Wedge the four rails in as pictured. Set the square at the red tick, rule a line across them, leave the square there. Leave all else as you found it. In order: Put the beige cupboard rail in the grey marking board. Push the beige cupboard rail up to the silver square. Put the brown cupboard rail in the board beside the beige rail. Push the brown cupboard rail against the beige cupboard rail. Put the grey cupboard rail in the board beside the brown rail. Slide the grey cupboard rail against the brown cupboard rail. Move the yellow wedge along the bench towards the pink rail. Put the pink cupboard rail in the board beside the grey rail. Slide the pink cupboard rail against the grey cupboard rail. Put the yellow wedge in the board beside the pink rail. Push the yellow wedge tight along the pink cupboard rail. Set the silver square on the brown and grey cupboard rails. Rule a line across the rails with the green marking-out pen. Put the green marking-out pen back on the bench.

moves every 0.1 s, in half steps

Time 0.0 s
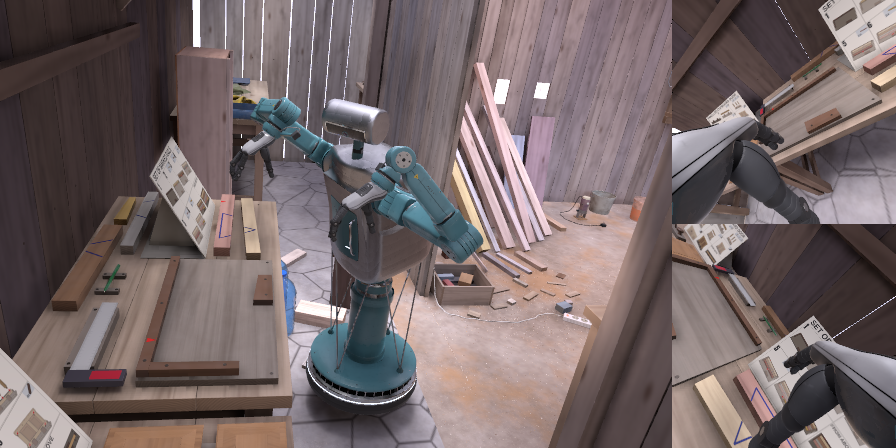C524 R451637634500600500410500456096t515488623i521606624m504606625e451606713 L527641554500600500589500545096t515512623i521394624m504394625e599644559

hold
R500496500 L500496500
R503488500e498502497 L501488502e500492500
R503476500e498498494 L503478500e503480500
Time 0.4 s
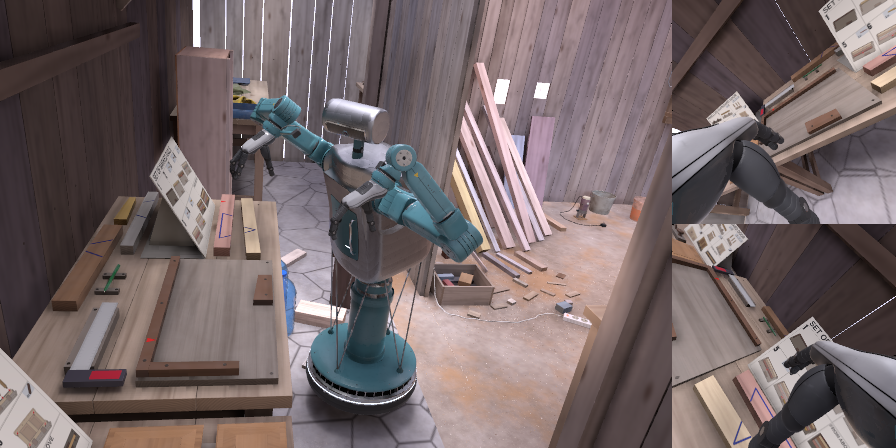C524 R452635634501600500410500456096t515488623i521606624m504606625e451606713 L527639554500600500589500545096t515512623i521394624m504394625e599643559

R504466502e501490494 L503466500e504468502
R504458502e505482494 L503458500498500501500e501460502
R500452500500500503500e508478494 L501454502e500458500
R500458500e509476496 L501458502e501458502
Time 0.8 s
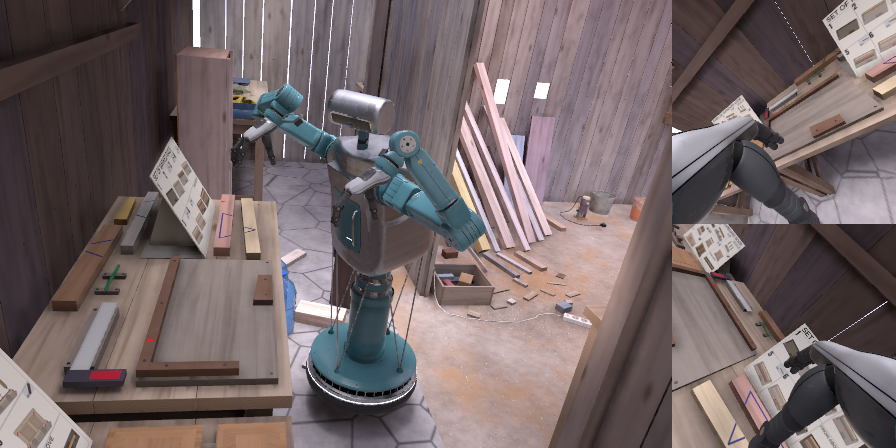C524 R452626634499600499410499456096t515488623i521606624m504606625e452603712 L527630554499600499589501545096t515512623i521394624m504394625e599635560

R500462500500500500500e509476498 L500462500e505458504
R500462500e509474498 L500462500e506456505
R500460500e510470500 L500460500e508454504
R500458500e510468500 L500458500e508452504
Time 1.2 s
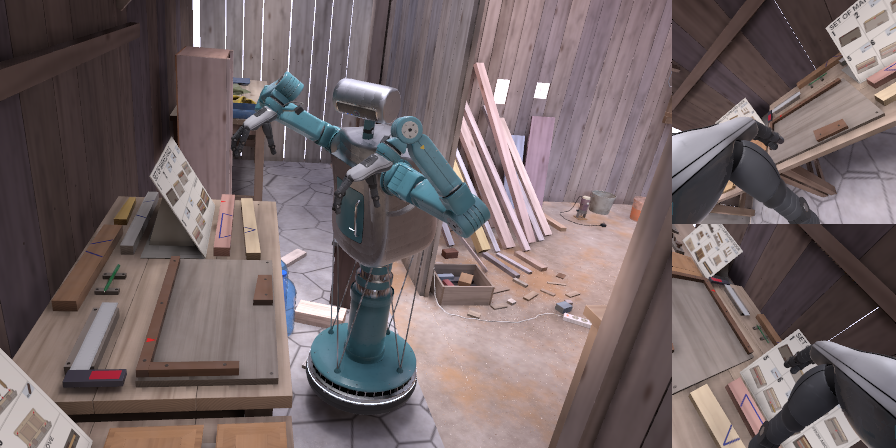C524 R452617634500600499410500456096t515488623i521606624m504606625e455597711 L528621554499600499589501545096t515512623i521394624m504394625e600626560

R500458500e510468500 L500458500e508450504
R500458500e510466500 L500456500e508450504
R500456500e512466499 L500456500e508448504
R500452500e512464499 L500454500e506446505
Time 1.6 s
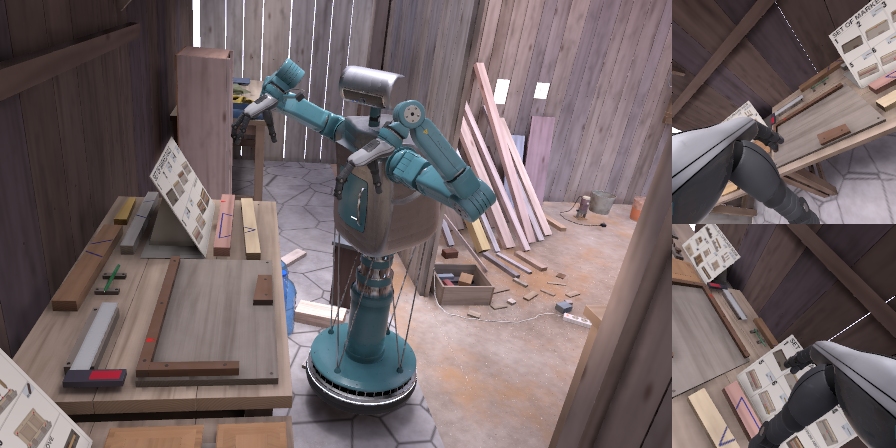C524 R452607635500600499410500456096t515488623i521606624m504606625e457589711 L528612554500600499589501545096t515512623i521394624m504394625e602615561

R500454500e512464499 L500452500e509444506
R499458498e512464499 L500456500e512444506
R499456498e510464497 L499454498e513442508
R499454498e510466497 L497454500e510442507
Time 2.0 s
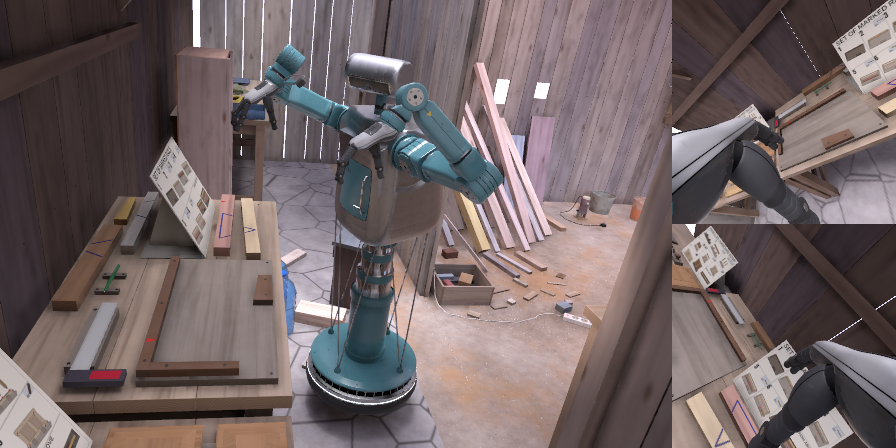C524 R452597634500600499410500456096t515488623i521606624m504606625e460581710 L527601554499600499589501545096t515512623i521394624m504394625e604602563

R498456501e510466497 L498456501e509444506
R498456501e510466497 L499458498e509446506
R499458498e509468496 L499458498e509446506
R499458498e510470493 L500458500e509444506
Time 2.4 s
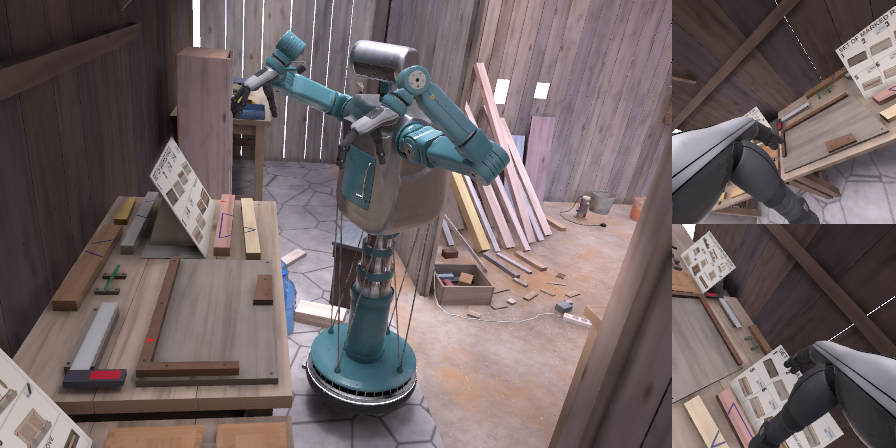C524 R452588634500600500410500456096t515488623i521606624m504606625e462574710 L527592554499600499589501545096t515512623i521394624m504394625e606590564

R499462498e508472494 L498462501502500499500e509446506
R499470498e505478496 L499470498e509454506
R497482500e504490495 L499480498e508468504
R499492498502500499500e501504492 L499490498e505482504
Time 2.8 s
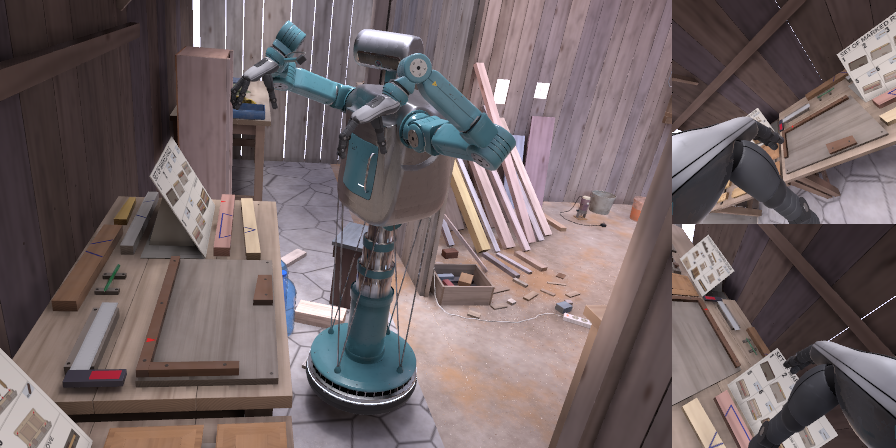C524 R451583634500600500410500456096t515488623i521606624m504606625e463570709 L527587554500600500589500545096t515512623i521394624m504394625e607580565

hold
R500498500
hold
hold
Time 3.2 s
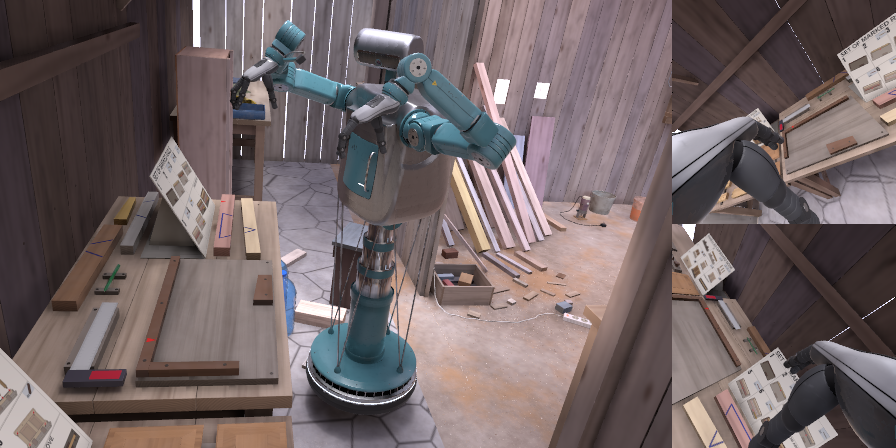C524 R451583634500600500410500455096t515488623i521606624m504606625e463571708 L527586554500600500589500545096t515512623i521394624m504394625e608580565

hold
B502501504
L500500500 B508503513
B515506526
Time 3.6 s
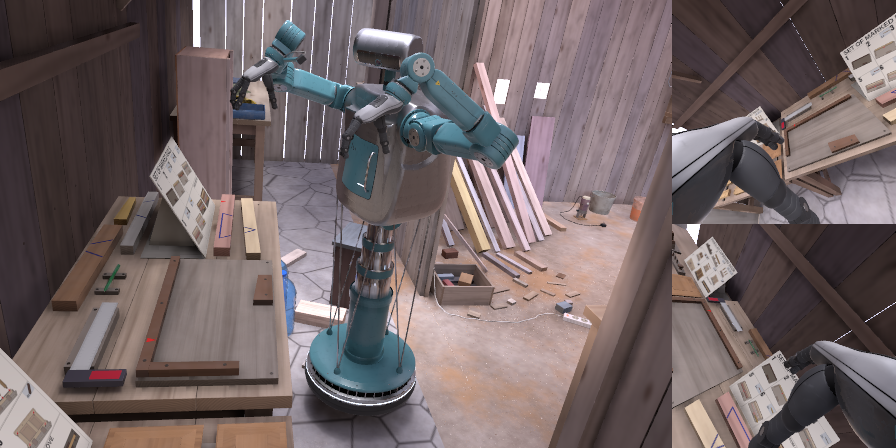C524 R452582630500600500412500453096t515488623i521606624m504606625e462571705 L529586551500600500588500547096t515512623i521394624m504394625e609580565

B522509538
B528512548
B533515556
B537517563
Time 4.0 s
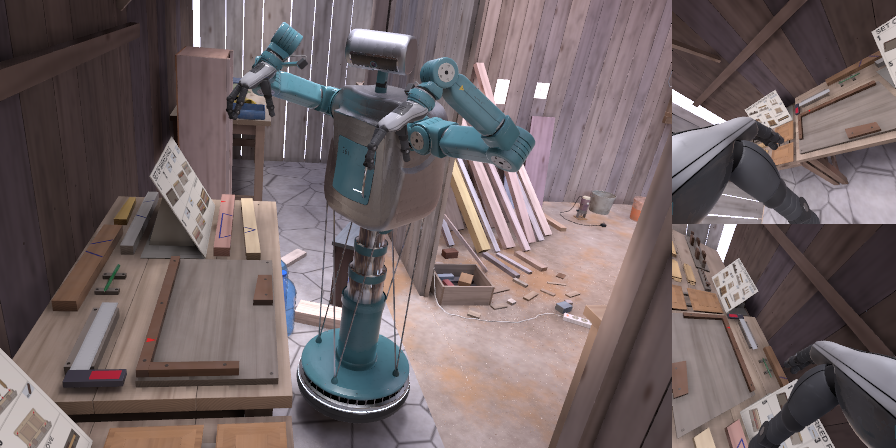C524 R454582601500600500420500440096t515488623i521606624m504606625e453571680 L543586536500600500580500561096t515512623i521394624m504394625e619580562

B540518569
B542519573
B543520574
B542520574
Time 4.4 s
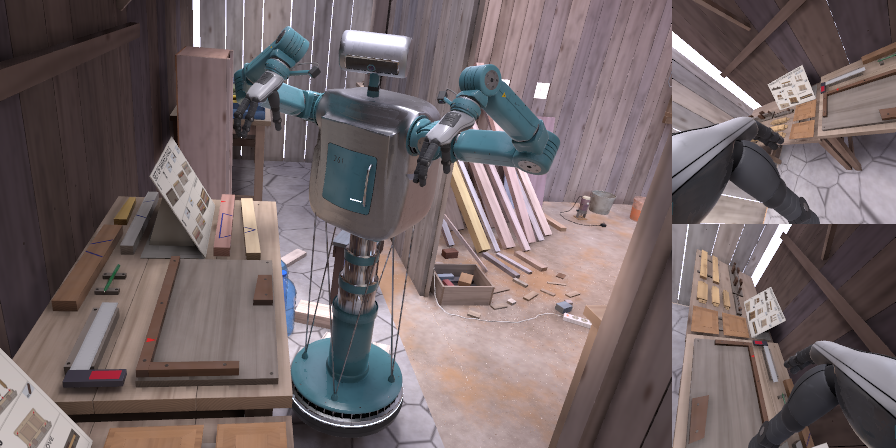C524 R466583561500600500436501423096t515488623i521606624m504606625e447570638 L567586518500600500564500577096t515512623i521394624m504394625e635580561

B541520572
B538518567
B535516561
B530513553
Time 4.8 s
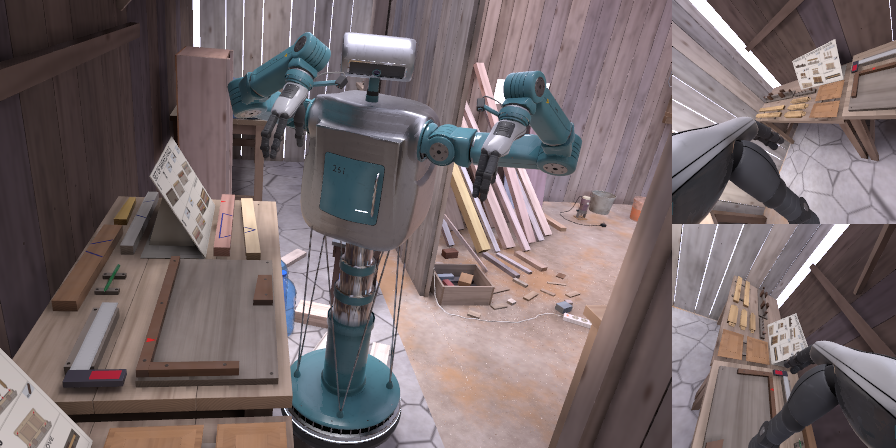C524 R484583529500600501453501412096t515488623i521606624m504606625e450570599 L593587507500600500547500588096t515512623i521394624m504394625e650580563

B525511543
B519508533
B512505521
B505502509
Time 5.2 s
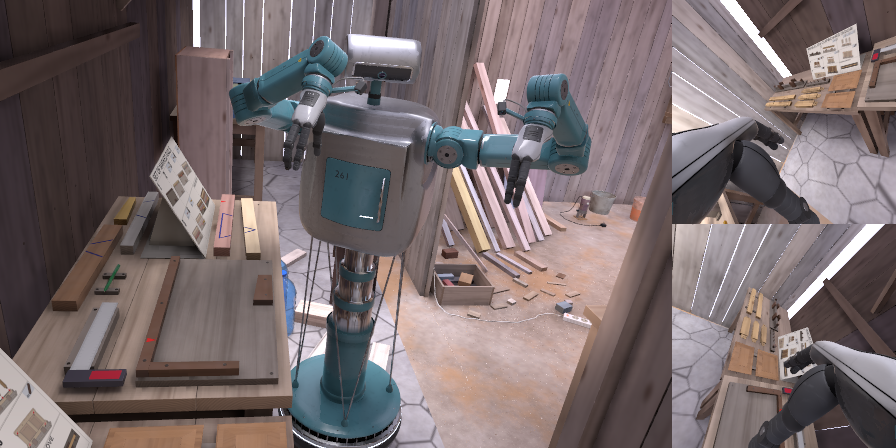C524 R495583516500600501461501408096t515488623i521606624m504606625e455570580 L604587504500600500539500592096t515512623i521394624m504394625e658580566

hold
hold
hold
hold
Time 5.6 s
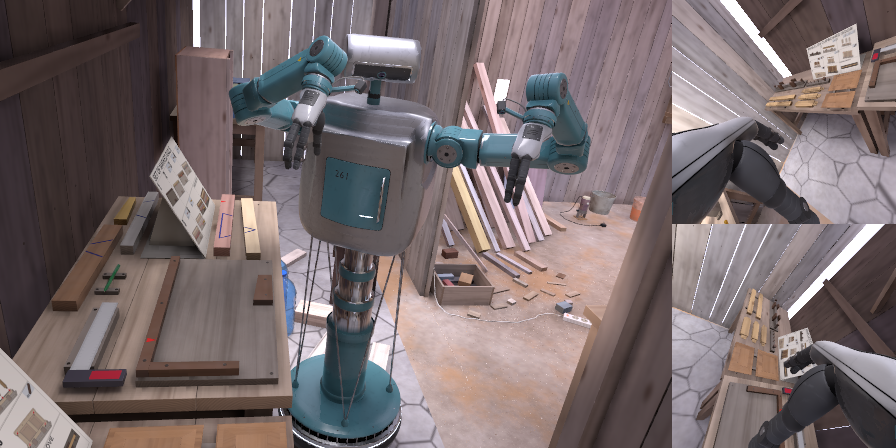C524 R494582516500600500461500408096t515488623i521606624m504606625e455570580 L604586504500600500539500592096t515512623i521394624m504394625e658580566

hold
hold
hold
E490502
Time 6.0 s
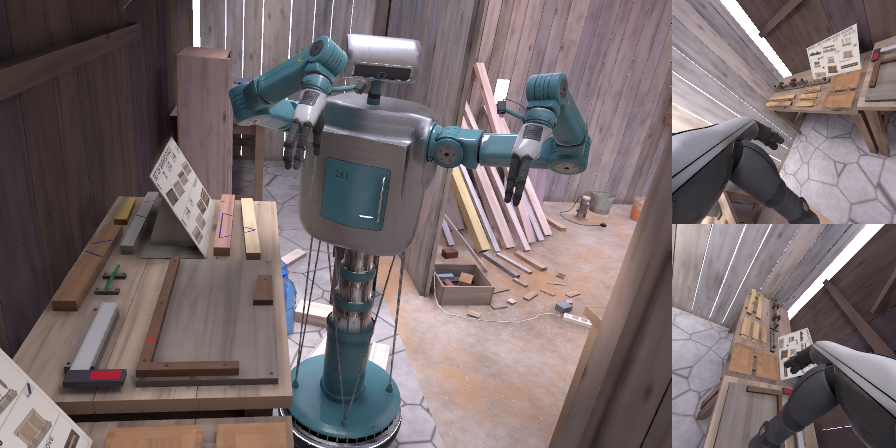C524 R494582516500600500461500408096t515488623i521606624m504606625e455570580 L604586504500600500539500592096t515512623i521394624m504394625e658580566

E468505
E438509
E408514
E381518
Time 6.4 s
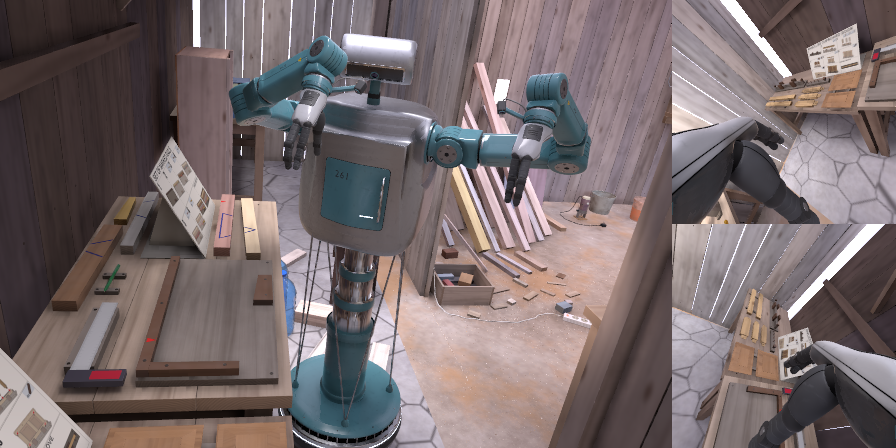C524 R494582516500600500461500408096t515488623i521606624m504606625e455570580 L604586504500600500539500592096t515512623i521394624m504394625e658580566

E361522
E348524
E344524
E349523
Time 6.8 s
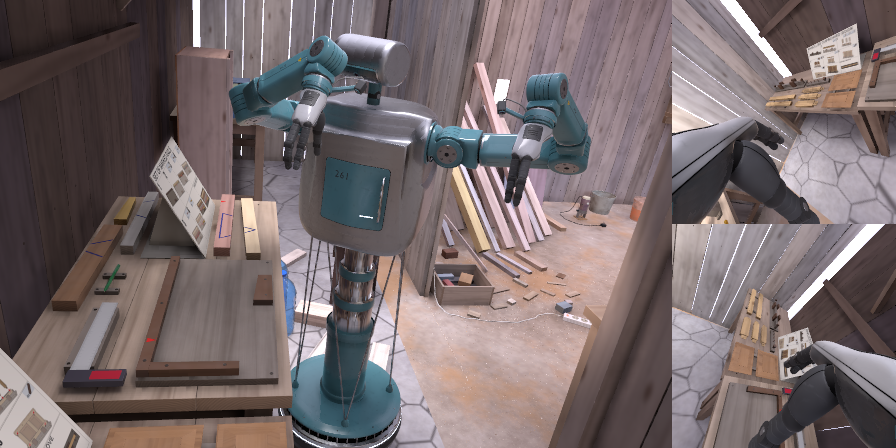C524 R494582516500600500461500408096t515488623i521606624m504606625e455570580 L604586504500600500539500592096t515512623i521394624m504394625e658580566

E363521
E385518
E413514
E445509
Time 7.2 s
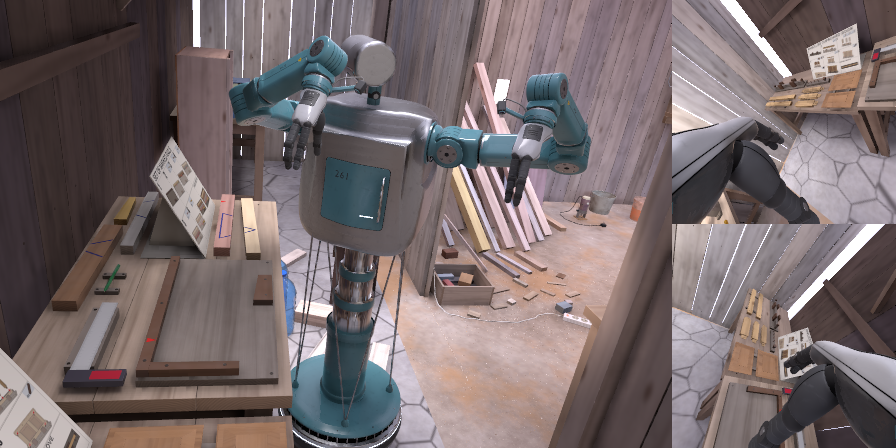C524 R494582516500600500461500408096t515488623i521606624m504606625e455570580 L604586504500600500539500592096t515512623i521394624m504394625e658580566

hold
hold
hold
hold
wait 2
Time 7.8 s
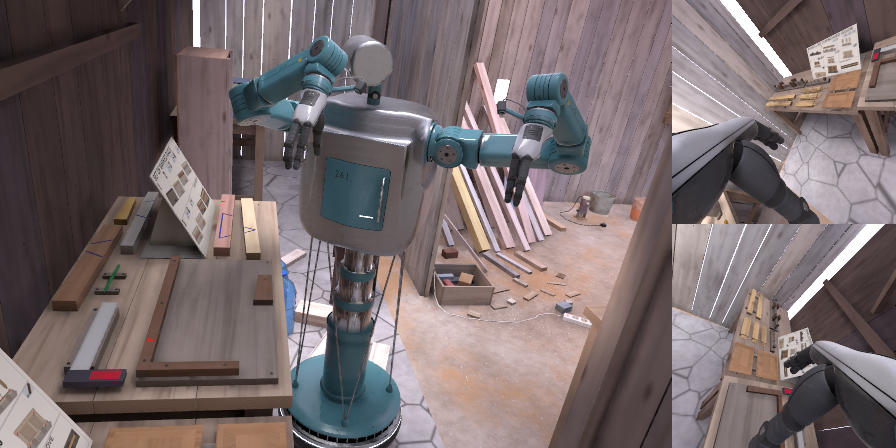C524 R494582516500600500461500408096t515488623i521606624m504606625e455570580 L604586504500600500539500592096t515512623i521394624m504394625e658580566

R495504507500496500500t500501500i500499500m500499500
R488510519500490500500t500506501i500494501m500493500e466502514
R476522535498480500500t500511501i500488501m500488500e436502529
R466530552498470500500t500515501i500486501m500488500e412512544
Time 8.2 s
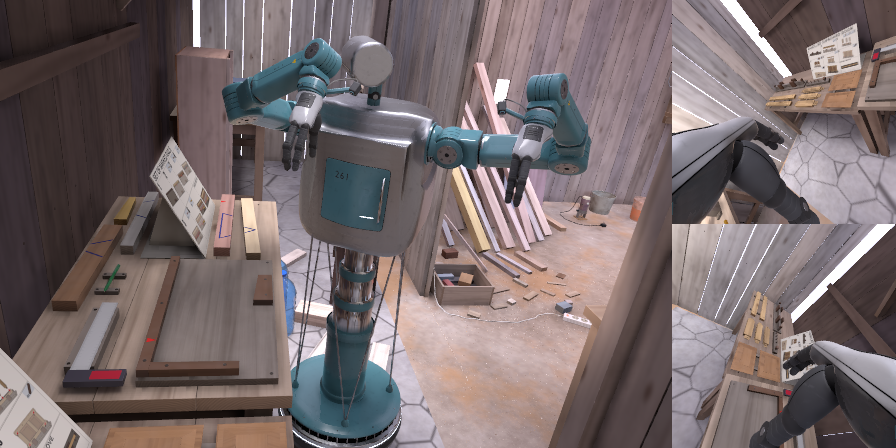C524 R492585520500600499468499405091t515493624i521599625m504600625e448571583 L604587504500600500539500592096t515512623i521394624m504394625e658580566

R453540571500458500500t500513500i500488500m500488500e399534555
R446550584500450500500t500512500i500490500m500488500e393556568
R441554592498446500500t500509500i500495500m500496500e393568584
R439556594498444500500t500503500i500499500m500499500e402570599
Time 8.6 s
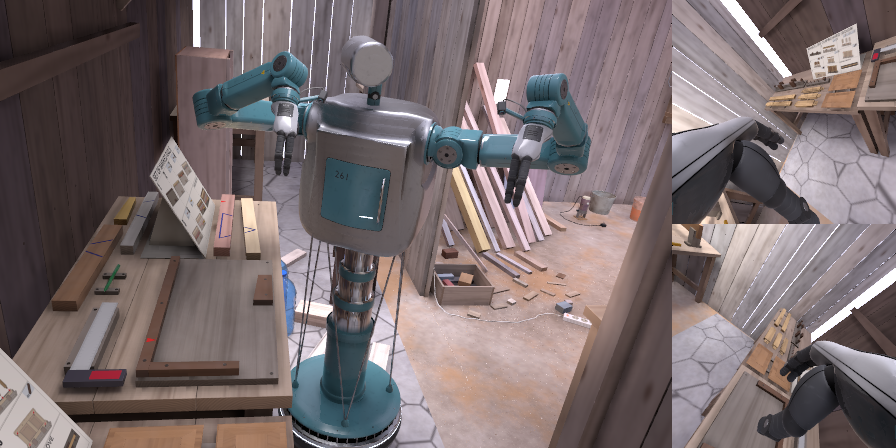C524 R481595537500600497502497400062t515509624i521586626m504586625e425582597 L604587504500600500539500592096t515512623i521394624m504394625e658580566

R438554595500444500500t500502500i500499500m500499500e417572607
R440556596500446498500t500513499i500492499m500494499e432574615
R443558594500446498500t499500500i500498500m500498500
R447562594498448498500t500504500i500497500m500498500
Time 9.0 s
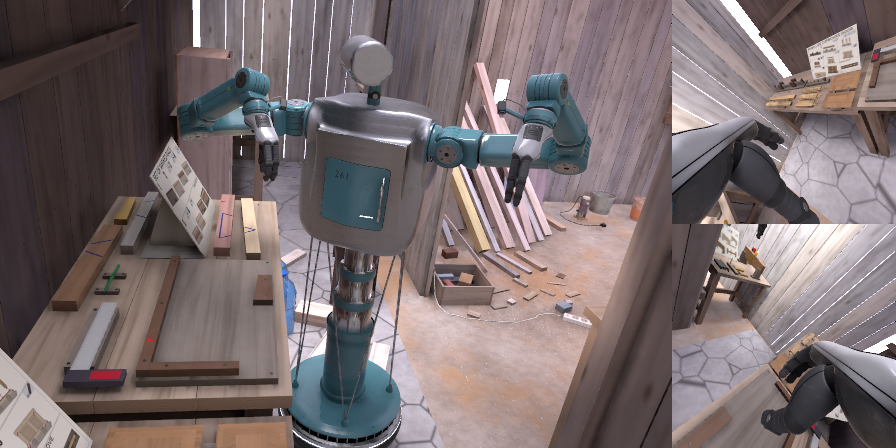C524 R468607557502600496542496409051t515517624i521581625m504584625e410596622 L604586504500600500539500592096t515512623i521394624m504394625e658580566

R451564595498450498500t500493500i500503500
R455566595500450498500
R459570594500452498500
R459572594498454498500
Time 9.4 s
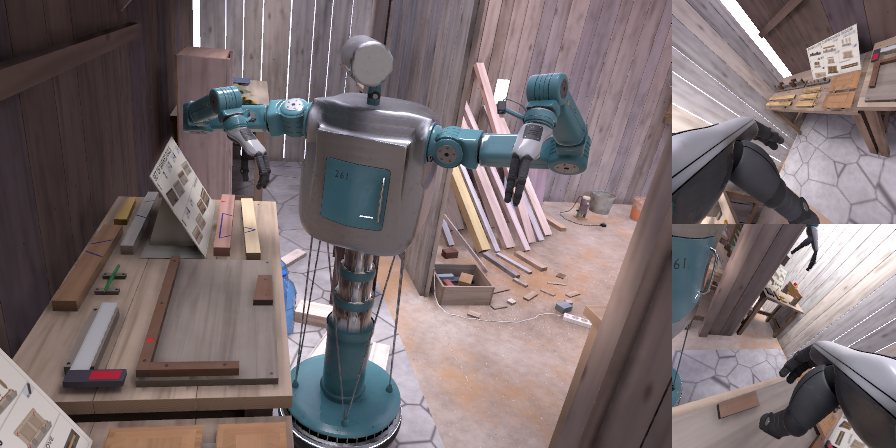C524 R458621578505600496571494430058t515511624i521583625m504584625e406599654 L604586504500600500539500592096t515512623i521394624m504394625e658580566

R459572594498454498500
R461570594500454498500
R465568595500456498500
R470568597498458498500e531444560
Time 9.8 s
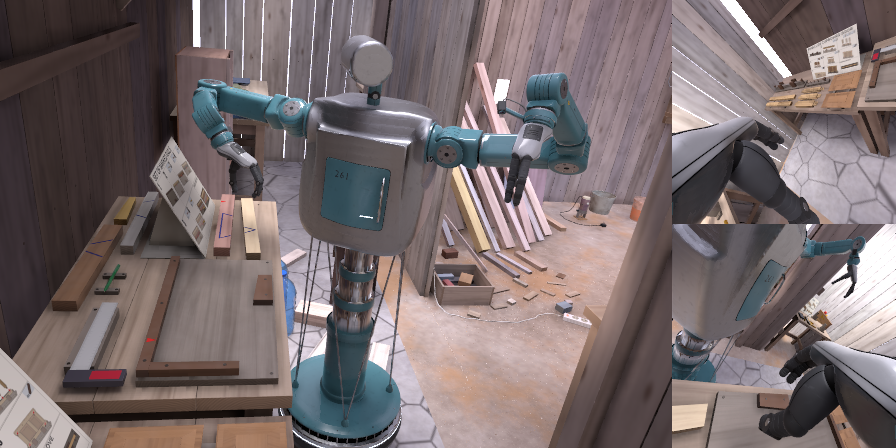C524 R450637598508600496590491457059t515510624i521584625m504584625e411585677 L604586504500600500539500592096t515512623i521394624m504394625e658580566

R476566602498462498500
R482564603500464498500
R490562606500466498500
R494560606500468498500
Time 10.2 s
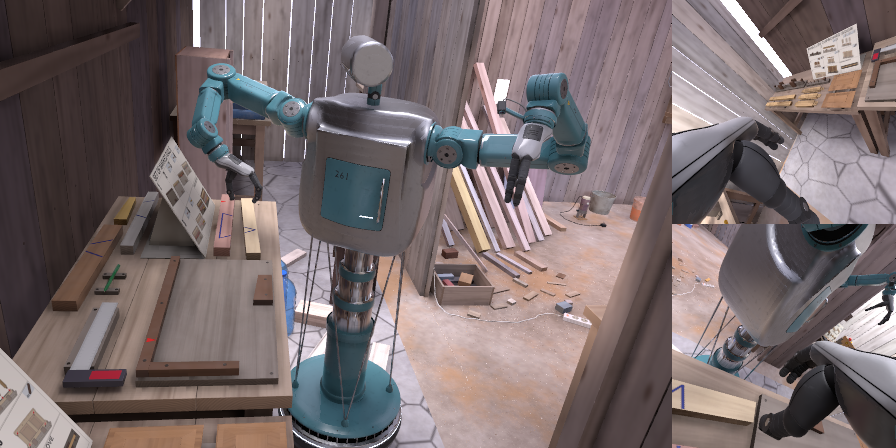C524 R446651620511599497598489482059t515510624i521584625m504584625e418576686 L604586504500600500539500592096t515512623i521394624m504394625e658580566

R497560608500470498500
R497560608502470500500
R498560606502470500500
R496560600500472498500
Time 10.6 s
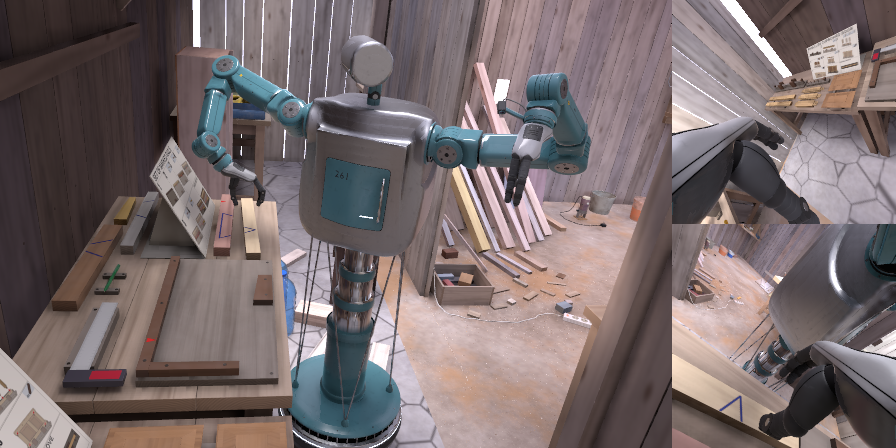C524 R446664644513599500599487503059t515510624i521584625m504584625e422571690 L604586504500600500539500592096t515512623i521394624m504394625e658580566

R496562586500476498500
R498562570502480500500
R499556546502486500500
R499546526502492500500
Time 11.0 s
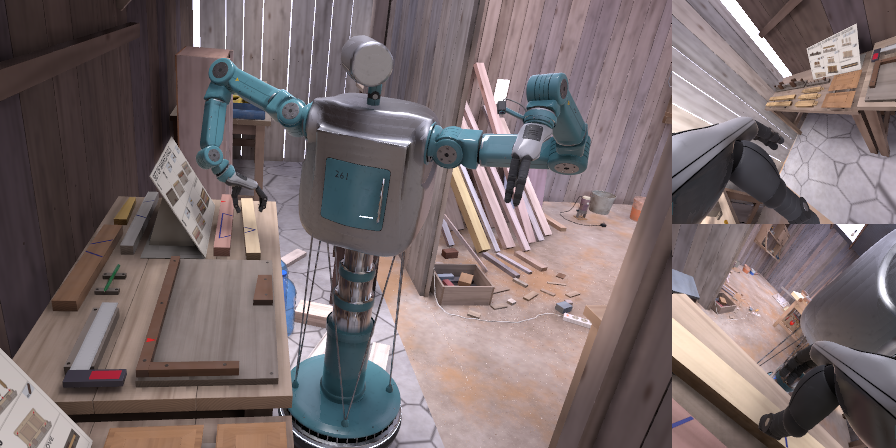C524 R445677659514599502597486517059t515510624i521584625m504584625e420573688 L604586504500600500539500592096t515512623i521394624m504394625e658580566

R499532512502496500500
R500520504
R500510500
hold
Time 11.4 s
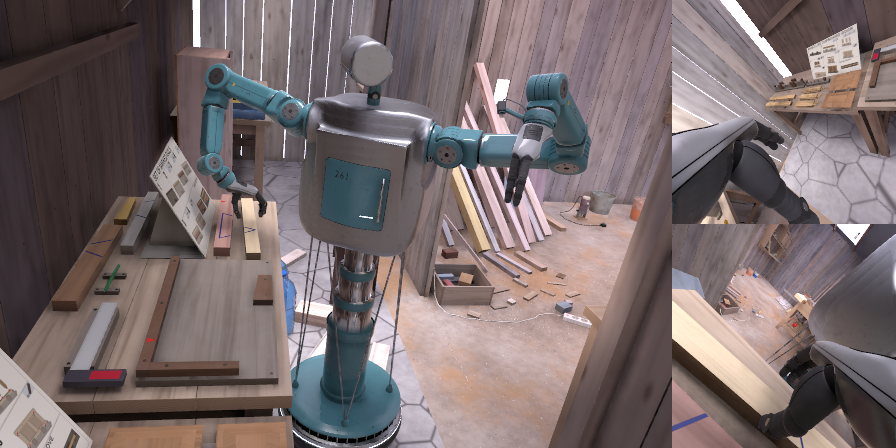C524 R445682661514599503597486519059t515510624i521584625m504584625e418577686 L604586504500600500539500592096t515512623i521394624m504394625e658580566

hold
hold
R500506500
R502512500
R502524502
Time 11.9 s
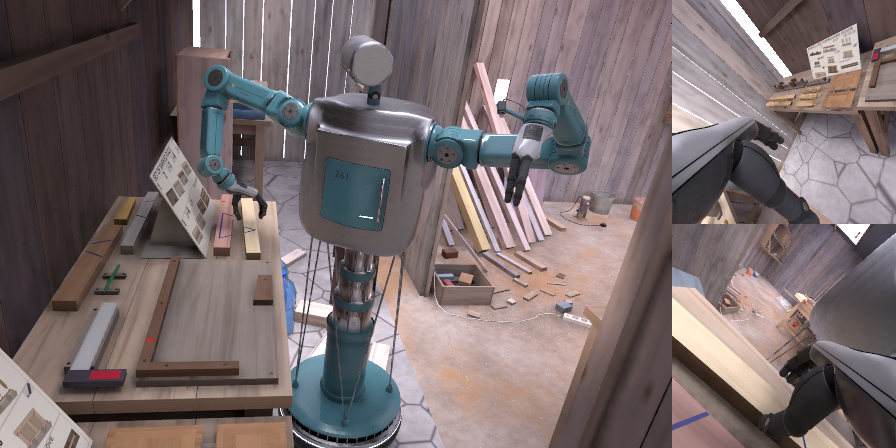C524 R445684661514599503597486519059t515510624i521584625m504584625e417578686 L604586504500600500539500592096t515512623i521394624m504394625e658580566

R502532502
R502536502
R500534500t500504500i500497500m500497500
R500524500t500510500i500491500m500492500
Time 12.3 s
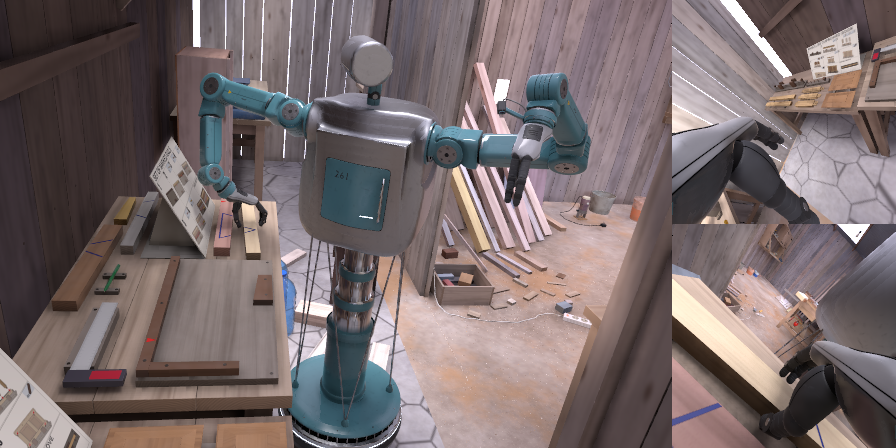C524 R446691661514599503597486519056t515511624i521582625m504583625e414583683 L604586504500600500539500592096t515512623i521394624m504394625e658580566

R500514500t500513500i500487500m500488500
R500506500t500512500i500488500m500488500
Rt500502500i500499500m500500499
Rt501514497i500493498m500499498
Rt503528492i499485496m500495497
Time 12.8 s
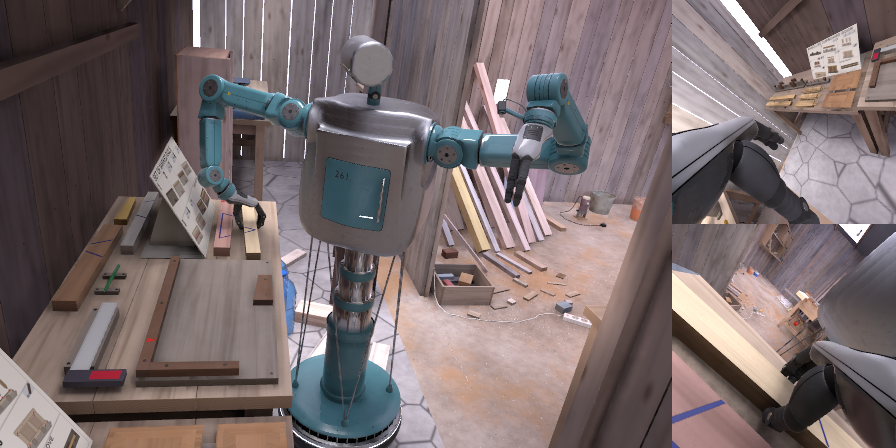C524 R445692661513599503597486519040t515519624i521574625m504575624e414585682 L604586504500600500539500592096t515512623i521394624m504394625e658580566

Rt503534489i499480494m500490497
Rt503532490i499479495
Rt503534489i499476493m500487497
hold
R500496500
R500488500
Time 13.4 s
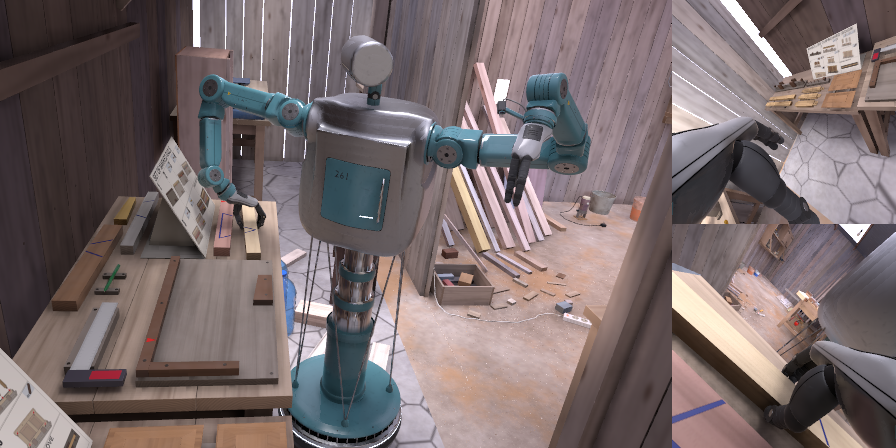C524 R446692661513599503597486519038t515521624i520573625m503574625e414584682 L604586504500600500539500592096t515512623i521394624m504394625e658580566

R500474500
R500458500
R499442492500504500500
R498430482500508500500
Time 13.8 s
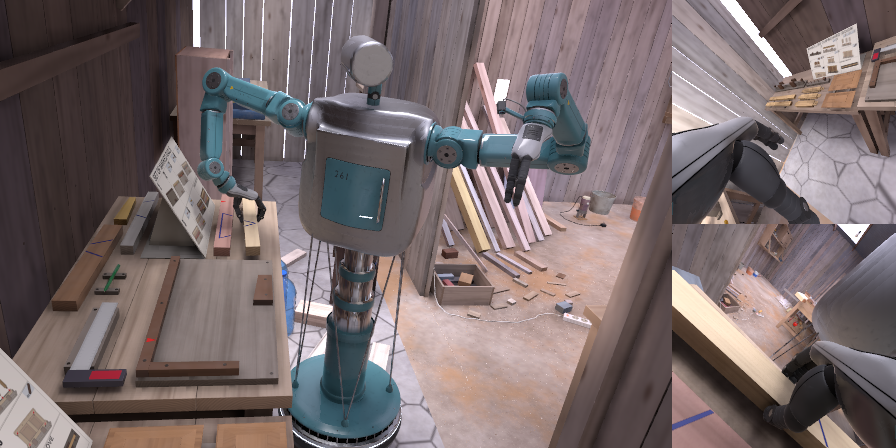C524 R445684661513599503597486518038t515520624i520573625m503574625e417578685 L604586504500600500539500592096t515512623i521394624m504394625e658580566

R496430463500514500500
R493438443500524500500
R489446418500534500500
R488454400500540498500
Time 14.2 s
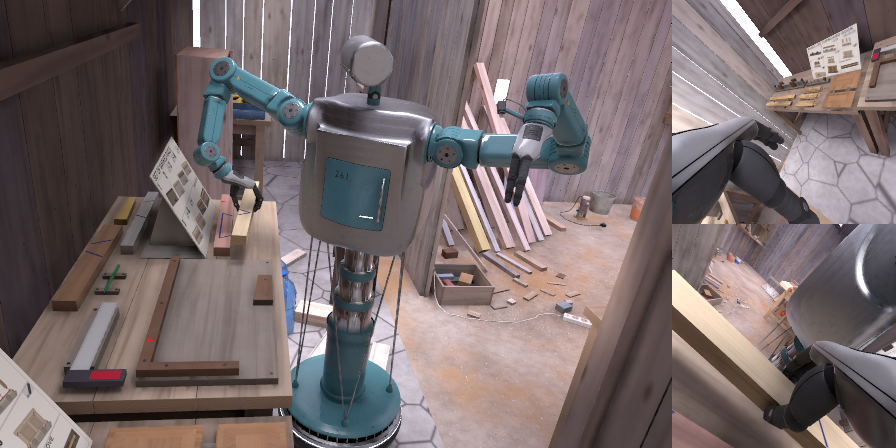C524 R444670649513599501599487501038t515520624i520573625m503574625e420572689 L604586504500600500539500592096t515512623i521394624m504394625e658580566

R487460390498546498500
R485462387498548500500
R483468387498550500500
R483476391498550500500
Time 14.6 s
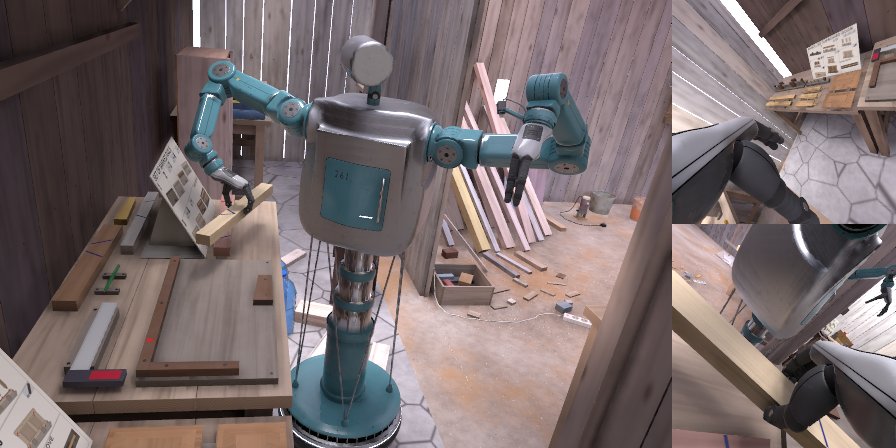C524 R441663625513599496594486468038t515520624i520573625m503574625e418576687 L604586504500600500539500592096t515512623i521394624m504394625e658580566

R484484395500552500500
R483492401500554500500
R481500405498556502500
R481506407498558502500
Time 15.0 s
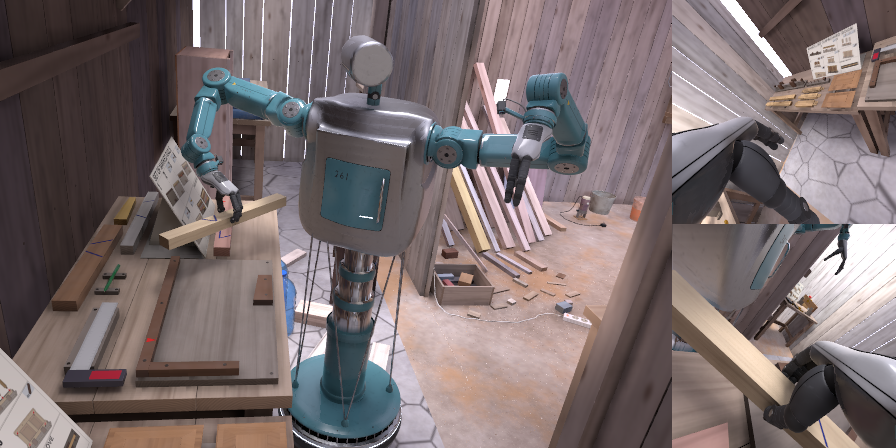C524 R437661603511599492574487434038t515520624i520573625m503574625e414581682 L604586504500600500539500592096t515512623i521394624m504394625e658580566

R482508411498556502500
R485506420498550502500t502535488
R487504426498546502500
R488504430498544500500
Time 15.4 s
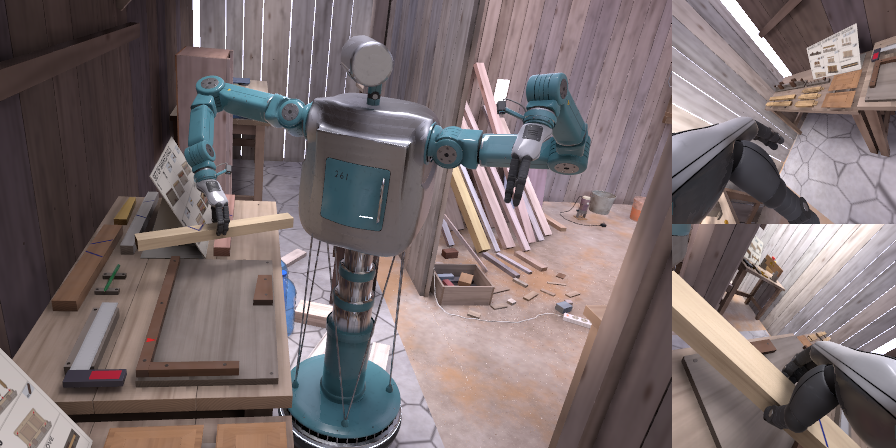C524 R434663586506599489545487411038t514520624i520573625m503574625e411587675 L604586504500600500539500592096t515512623i521394624m504394625e658580566

R488504432498544500500
R488504432498546502500
R486506428498550502500
R486504428498554502500
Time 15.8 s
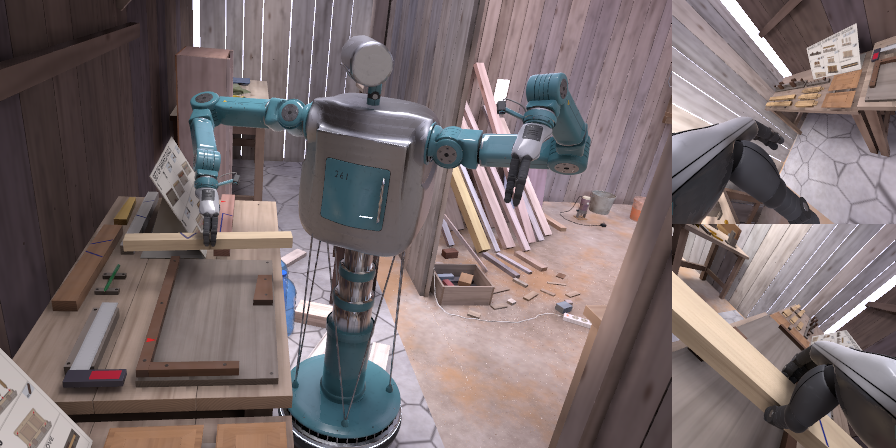C524 R431664572503599488512488402038t514520624i520573625m503574625e408599668 L604586504500600500539500592096t515512623i521394624m504394625e658580566

R488504434498558504500
R489504440496558504500
R490504445496558502500
R492504447498558502500
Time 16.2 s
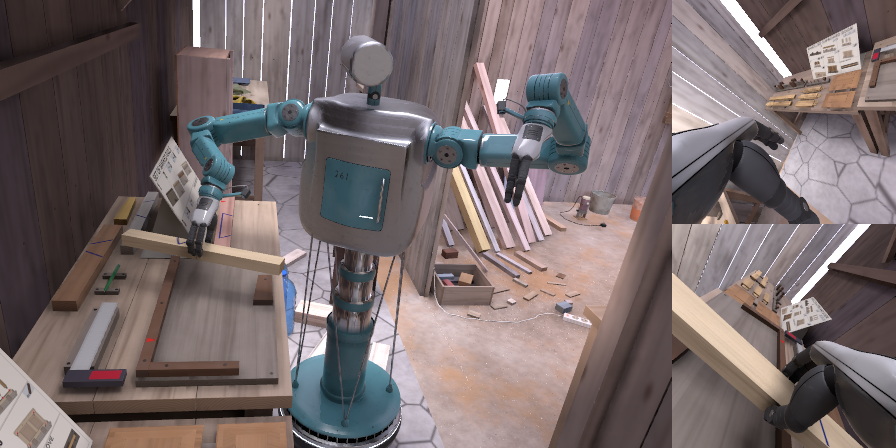C524 R428666559497599487471487405038t514520624i520573625m503574625e409616656 L604586504500600500539500592096t515512623i521394624m504394625e658580566

R492504449500558502500
R492506449500556502500
R494506449500556502500
R494506449500556502500
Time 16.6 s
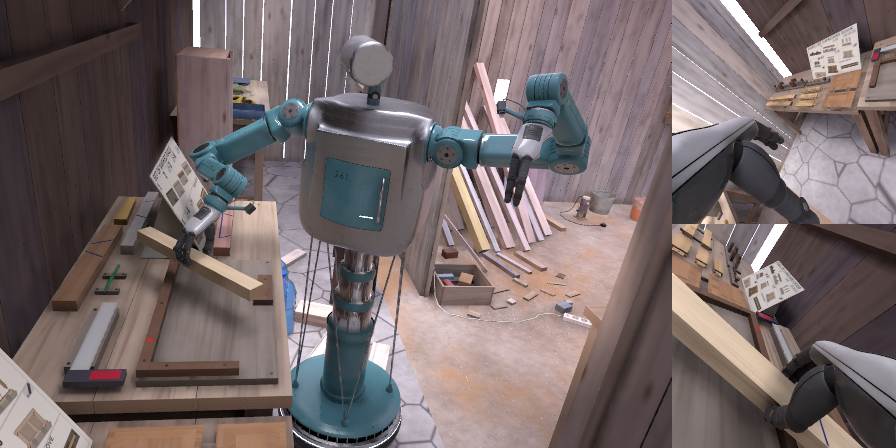C524 R426668548492599490434487426038t514520624i520573625m503574625e416631638 L604586504500600500539500592096t515512623i521394624m504394625e658580566

R494504449500556502500
R492506447500556502500
R492506449500556502500
R493510453500552502500
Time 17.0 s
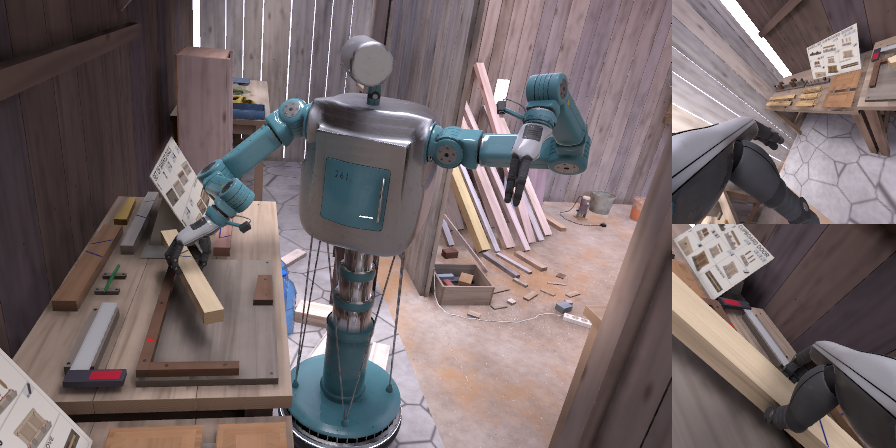C524 R424669537489599494410487459038t514520624i520573625m503574625e428638619 L604586504500600500539500592096t515512623i521394624m504394625e658580566

R497516459500544502500
R498522468500534502500
R499524478500524504500
R499522488500514502500
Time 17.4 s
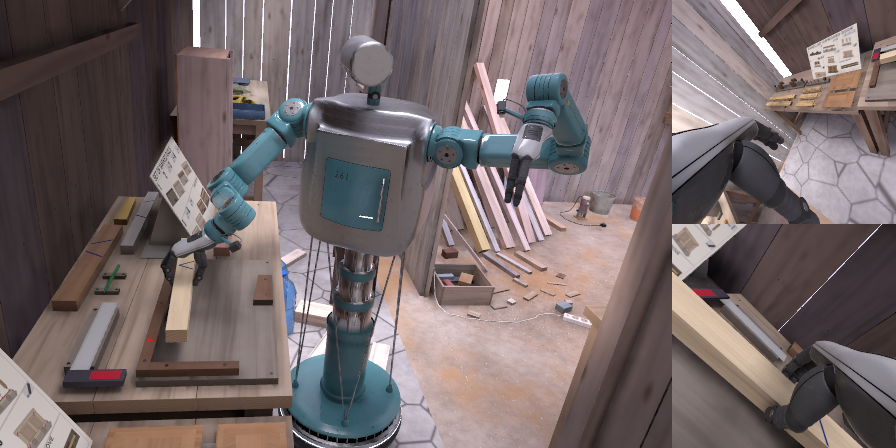C524 R423674531487599498402487485038t514520624i520573625m503574625e437639606 L604586504500600500539500592096t515512623i521394624m504394625e658580566

R501518494
R500512498
R500506500500500502500t504535488i500477494m501489498
hold
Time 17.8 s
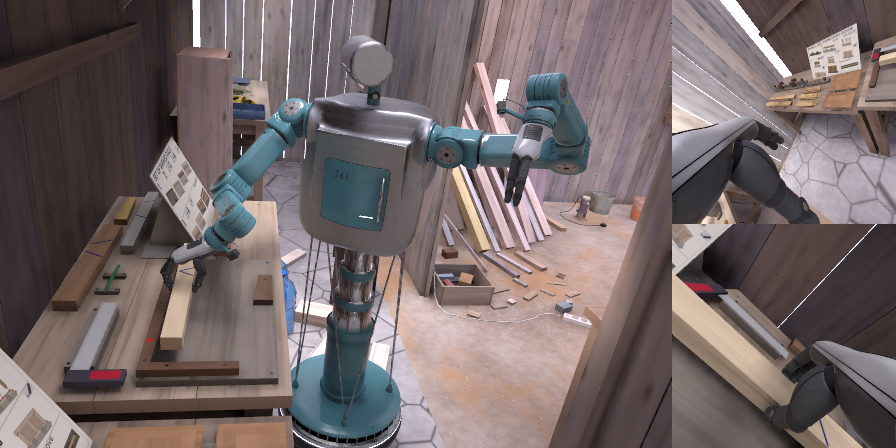C524 R423677530486599498402486487038t514520624i520573625m503574625e439639606 L604586504500600500539500592096t515512623i521394624m504394625e658580566

hold
R502496500
R502500500
R500508500
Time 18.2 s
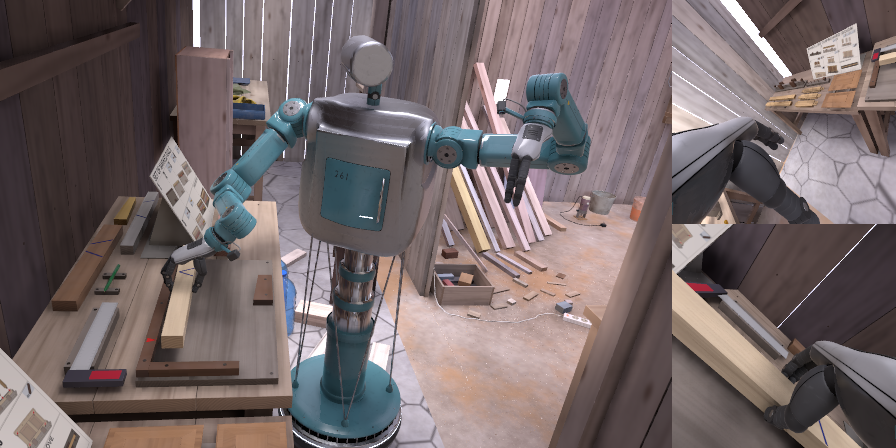C524 R423678530486599498402486487038t514520624i520573625m504574625e439639606 L604586504500600500539500592096t515512623i521394624m504394625e658580566

R500518500
R500528500500502500500
R500534500
R500532498
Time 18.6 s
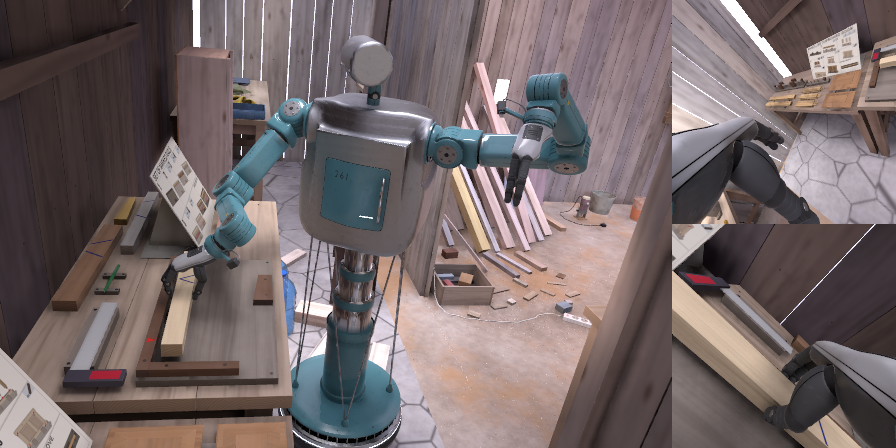C524 R423684530486599498402486488038t514520624i520573625m504574625e441641606 L604586504500600500539500592096t515512623i521394624m504394625e658580566

R502526496i500478494
R503516490
R501506488
R501500488
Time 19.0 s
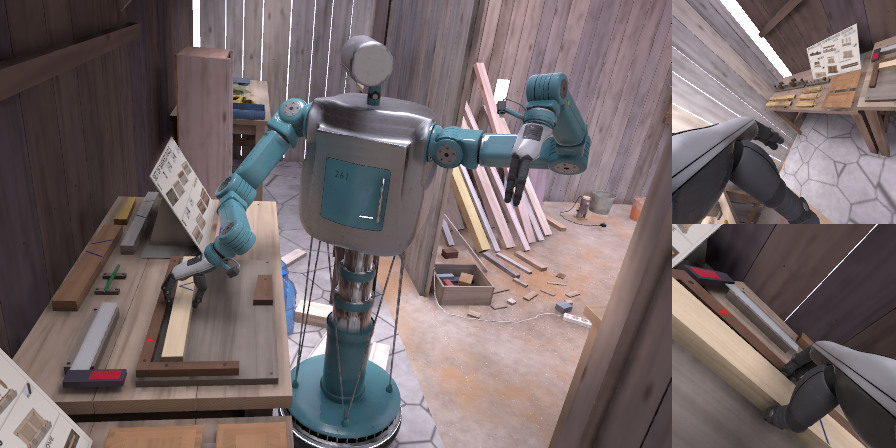C524 R424688528486599498402486488038t514520624i521573625m504574625e443642604 L604586504500600500539500592096t515512623i521394624m504394625e658580566

R501504492t503521495i499487497m500493498
Rt501504500i500498500m500499500
Rt501499500i500501500m500501500
R502502496500500500500t501499500i501502500m500501500
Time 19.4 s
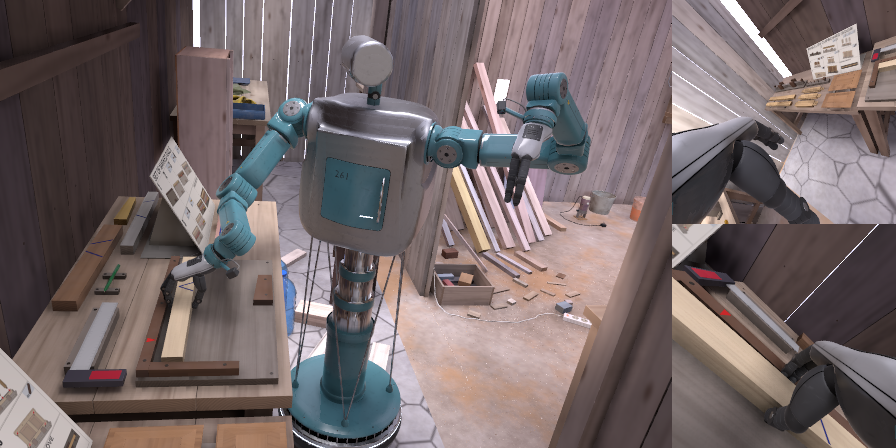C524 R424688527486599498402486488041t512519624i521574626m504575626e443641604 L604586505500600500539500592096t515512623i521394624m504394625e658580566

R502502498t501499500i500502500m500502500
Rt501498500i500502500m500502500
Rt501494500i500504500m500505500
Rt501496500i500504500m500504500
